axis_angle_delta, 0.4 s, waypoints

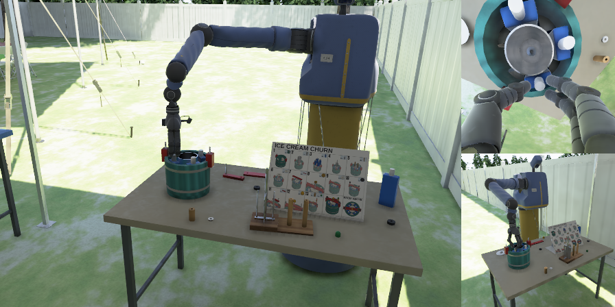R 870 -620 211, 6 2 -100, 85 52 6, 27, tips 0 -25 176, 15 24 178, -15 24 178. Base. Camera 2351 190 822, -88 -32 -35, -34 94 1

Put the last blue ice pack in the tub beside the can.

position: -1.3 4.7 7.3; rotation: -0.10 0.07 0.99 3.6; gripper: 2.2; thumb: 0.0 0.3 -0.1; index: 0.0 -0.2 -0.1; middle: 0.0 -0.1 0.0
